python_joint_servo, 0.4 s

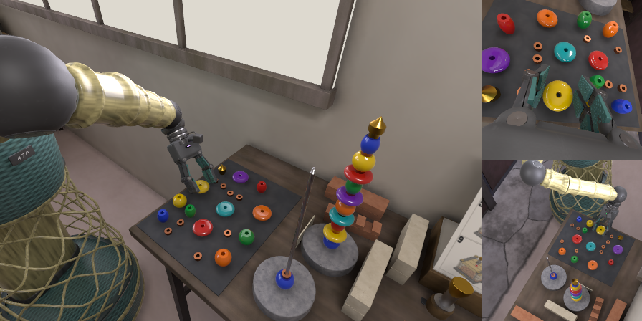R joints 111 -6 64 110 75 89 -38, 601 200 50, 59 -29 -75, -44 -90 1, 55. Torso joints 558. Camera 895 -329 605, -24 75 -61, 94 33 3
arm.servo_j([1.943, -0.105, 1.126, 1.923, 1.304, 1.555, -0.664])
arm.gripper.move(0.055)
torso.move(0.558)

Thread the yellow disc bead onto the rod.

arm.servo_j([2.042, -0.047, 1.235, 1.931, 1.403, 1.609, -0.760])
arm.gripper.move(0.049)
